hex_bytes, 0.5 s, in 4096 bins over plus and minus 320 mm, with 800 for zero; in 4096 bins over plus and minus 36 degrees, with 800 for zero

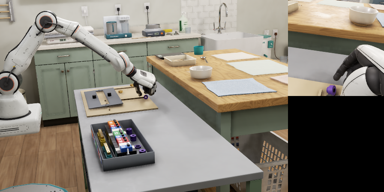R -17 556 2015, -4 87 49, 100 1 7, 23, tips 21 35 176, 21 98 178, 9 61 105, -14 57 94, -30 56 85. Base. Camera 605, -1 27 96, 100 5 0

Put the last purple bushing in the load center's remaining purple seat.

7DF800865800800800D64800806800800800800800800800800800800800800800800800800
